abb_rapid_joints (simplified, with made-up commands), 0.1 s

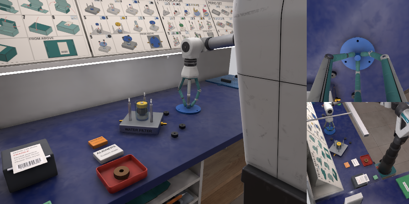R joints 73 52 -82 52 -95 79 -12, 625 -460 26, 0 0 -100, -98 -20 0, 21, tips 0 -17 200, 15 8 200, -15 8 199. Torso joints 453. Base. Camera -56 272 408, 75 -56 -35, -60 -80 -2
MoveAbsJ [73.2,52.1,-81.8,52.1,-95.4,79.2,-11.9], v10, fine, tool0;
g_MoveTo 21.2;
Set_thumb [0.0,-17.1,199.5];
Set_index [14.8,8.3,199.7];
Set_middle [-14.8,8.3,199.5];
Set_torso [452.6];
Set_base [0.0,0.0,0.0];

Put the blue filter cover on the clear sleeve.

g_MoveTo 20.5;
Set_thumb [0.0,-15.8,199.4];
Set_index [12.8,7.8,199.4];
Set_middle [-13.3,8.2,199.3];
Set_base [0.0,0.1,0.0];
